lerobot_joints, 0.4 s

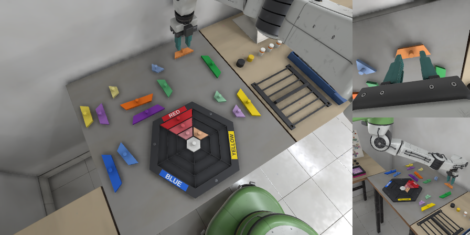R joints 53 68 -87 40 -107 75 5, 884 -287 52, 1 -1 -100, -29 -96 0, 38. Torso joints 530. Base. Head -45 66. Camera 484 153 607, 29 -29 -91, -71 -71 0
{"j1.pos": 52.8, "j2.pos": 67.7, "j3.pos": -86.6, "j4.pos": 39.8, "j5.pos": -107.4, "j6.pos": 74.8, "j7.pos": 5.3, "grip.pos": 40, "t1.pos": 529.7, "forward.pos": 0.0, "left.pos": 0.0, "turn_left.pos": 0.0, "pan.pos": -45.0, "tilt.pos": 66.0}

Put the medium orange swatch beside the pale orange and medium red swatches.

{"j1.pos": 50.4, "j2.pos": 65.8, "j3.pos": -86.2, "j4.pos": 34.2, "j5.pos": -107.1, "j6.pos": 72.2, "j7.pos": 2.2, "grip.pos": 0, "t1.pos": 529.6, "forward.pos": 0.2, "left.pos": -0.1, "turn_left.pos": 0.0, "pan.pos": -45.0, "tilt.pos": 65.9}
